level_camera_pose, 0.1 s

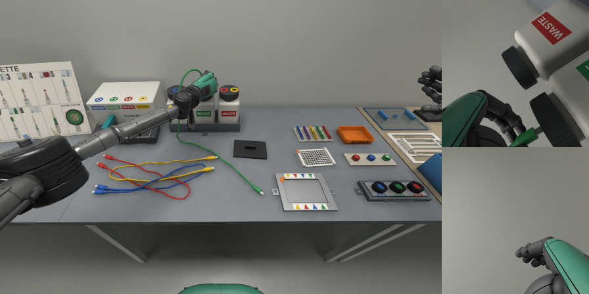R 454 202 360, -86 -8 50, 50 -29 82, 96, tips 15 -12 123, 21 106 124, 4 106 125, -13 107 122, -28 104 102. L -71 339 666, -29 9 95, -96 1 -29, 8, tips 16 -36 124, 24 -60 126, 6 -57 125, -10 -43 56, -22 -42 51. Base. Head 0 43. Camera 566, 0 73 68, 100 0 0
R614550340414492550550471582096t500500500i500500500m500500500r500500500l500500500 L482585417471509595404501471008t500500500i500500500m500500500r500500500l500500500 B500500500 E500500

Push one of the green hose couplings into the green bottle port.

L482587417471509595404501471000t500483494i499510497m500507496
